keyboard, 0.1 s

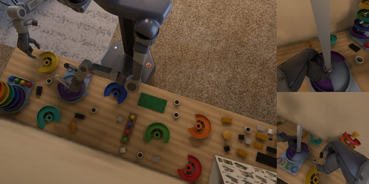R -602 1221 508, 23 96 -15, -27 -9 -96, 31, tips 15 15 124, 15 78 126, 6 44 74, -10 40 66, -21 39 60. L -449 1435 353, -44 89 14, 26 -2 97, 27, tips 15 -17 124, 15 -76 126, 7 -43 74, -10 -40 66, -21 -39 59. Base. Camera 2250, 0 98 21, 100 0 0

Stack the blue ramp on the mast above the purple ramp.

L> d18 r12 s5 e1 l1
